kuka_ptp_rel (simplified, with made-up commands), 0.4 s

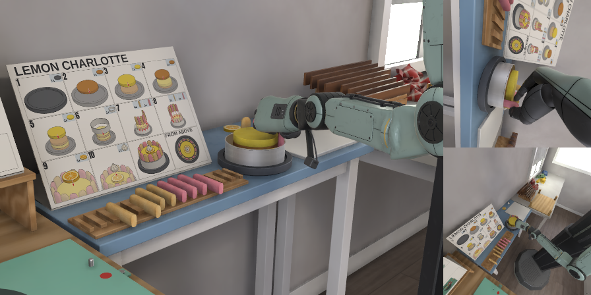R joints 84 -20 104 2 -12 -69, 103 -464 92, -47 -75 -47, 81 -58 11, 8, tips 19 37 148, 21 75 150, 8 54 83, -14 49 75. Torso joints 777. Base. Camera 590 749 486, -26 -91 -32, -96 27 2

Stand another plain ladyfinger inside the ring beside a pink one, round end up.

PTP_REL {A1 0.12, A2 -0.40, A3 2.37, A4 0.17, A5 -1.96, A6 -0.19}
GRIP(6.8)
SET_index({index_x 0.2, index_y -0.9, index_z 0.1})
SET_middle({middle_x -0.2, middle_y -0.2, middle_z 2.9})
SET_ring({ring_x 0.0, ring_y -0.6, ring_z 1.4})
